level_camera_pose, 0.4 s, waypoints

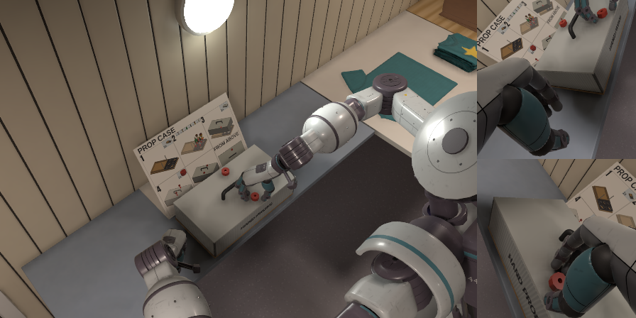R 60 1297 905, -1 100 -2, -99 -1 14, 39, tips 20 28 153, 30 88 155, 6 87 154. L -179 1260 644, -1 100 1, -3 1 -100, 34, tips 21 -31 154, 30 -85 155, 6 -86 155. Base. Camera 2230, 0 77 64, 100 0 0
R515824476499600498401499514039t500500500i500500500m500500500 L455815411499600501497501400034t500500500i500500500m500500500 B500500500

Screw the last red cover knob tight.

Rt500501500i500499500 L455815411500600501497501400034m500501500
